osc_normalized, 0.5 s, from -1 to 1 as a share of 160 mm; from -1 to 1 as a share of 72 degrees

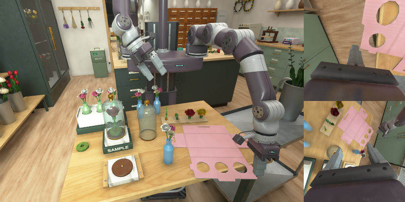R 365 -71 338, 12 56 -82, 66 57 48, 75. L 633 268 61, 22 2 -97, -97 14 -22, 0. Base. Camera 982 -115 535, -89 3 -46, 5 100 -2

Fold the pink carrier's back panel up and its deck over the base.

[0.104, 0.509, -0.616, 0.066, 0.252, -0.200, -0.43, 0.026, 0.014, -0.055, 0.004, -0.004, 0.004, 1.00, 0.000, 0.000, 0.000]
